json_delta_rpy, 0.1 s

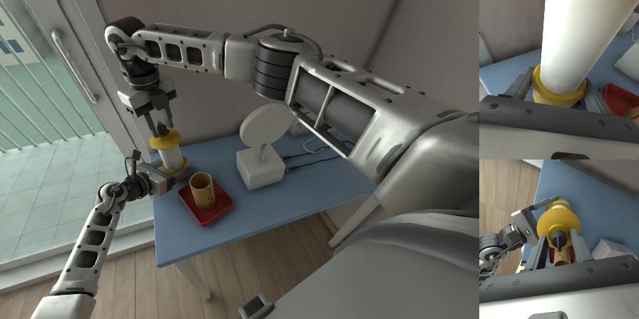R 569 -71 190, 0 0 -100, 39 -92 0, 39. L 570 -72 35, 47 -80 -37, -86 -51 0, 79. Base. Head -30 47. Camera 109 -40 516, 58 -34 -74, -50 -86 0

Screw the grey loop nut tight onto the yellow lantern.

{"right": {"position": {"x": -0.1, "y": 0.6, "z": -0.2}, "rotation": {"roll": 0.2, "pitch": 0.1, "yaw": 0.6}}, "left": {"grip": 0.63}}
